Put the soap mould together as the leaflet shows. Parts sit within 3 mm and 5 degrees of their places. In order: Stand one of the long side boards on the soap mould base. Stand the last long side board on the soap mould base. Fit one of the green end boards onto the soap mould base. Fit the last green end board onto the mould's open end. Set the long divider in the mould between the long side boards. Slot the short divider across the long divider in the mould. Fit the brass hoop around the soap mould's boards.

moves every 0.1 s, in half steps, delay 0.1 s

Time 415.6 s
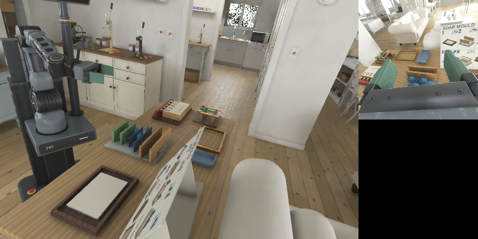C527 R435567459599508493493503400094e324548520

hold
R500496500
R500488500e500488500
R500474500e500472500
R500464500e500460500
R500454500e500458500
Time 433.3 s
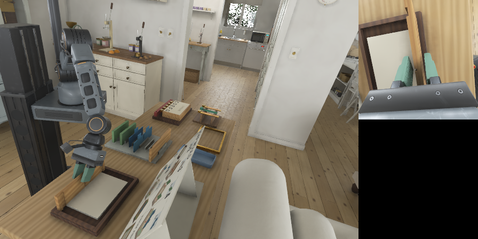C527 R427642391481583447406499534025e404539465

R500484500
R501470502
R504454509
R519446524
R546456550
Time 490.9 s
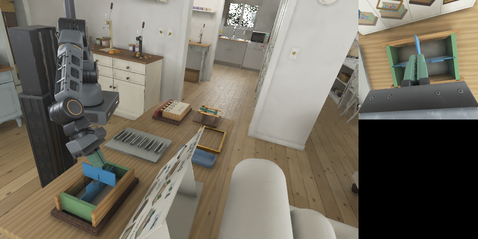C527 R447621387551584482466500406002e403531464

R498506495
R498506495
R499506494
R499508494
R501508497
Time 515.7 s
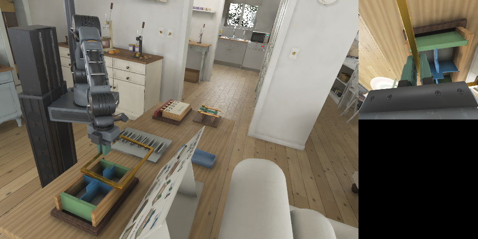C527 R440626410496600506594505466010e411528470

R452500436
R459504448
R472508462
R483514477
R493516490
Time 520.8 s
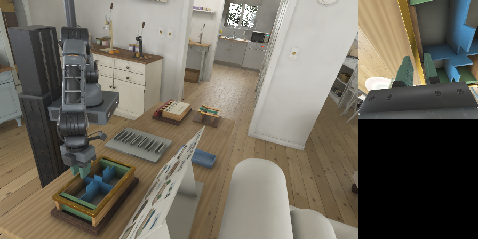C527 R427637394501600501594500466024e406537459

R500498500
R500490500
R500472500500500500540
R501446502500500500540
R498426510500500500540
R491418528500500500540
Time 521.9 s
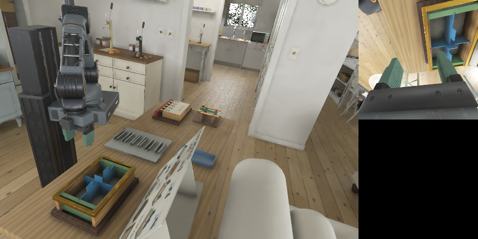C527 R423611406501600500594499466073e401520476

R498494510
hold
hold
hold
hold
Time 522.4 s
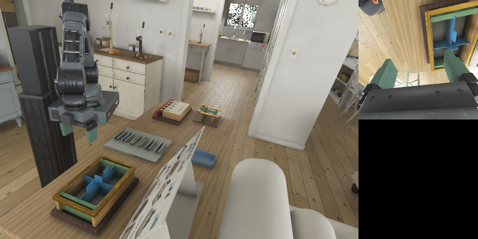C527 R423609408501600500594499466093e400518479

hold
hold
hold
hold
hold
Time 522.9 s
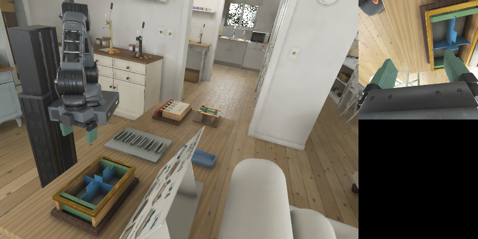C527 R423609408501600500594499466093e400518479

done
